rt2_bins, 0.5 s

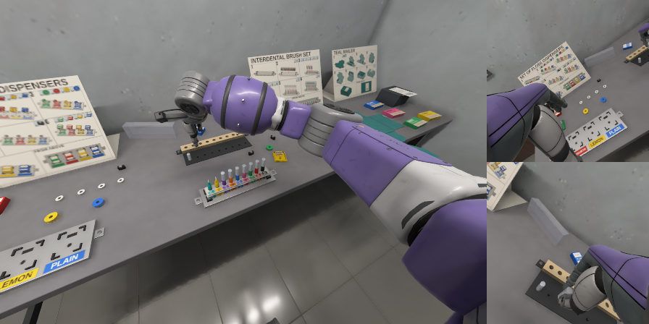R 656 -77 105, 1 0 -100, 100 0 1, 0, tips 15 36 124, 16 58 126, 7 43 67, -10 40 59. L 379 359 322, 0 0 -100, -100 0 0, 96, tips 15 12 123, 21 -106 124, 4 -106 125, -13 -107 122. Base. Head -25 45. Camera 185 -35 441, 64 -31 -70, -43 -90 0

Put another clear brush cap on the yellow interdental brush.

0 35 119 136 128 120 126 255 128 128 128 128 128 128 128 129 126 127 129 127 128 128 128 128 128 128 0 128 128 128 128 128 128 128 128 128 128 128 128 128 128 128 128 128
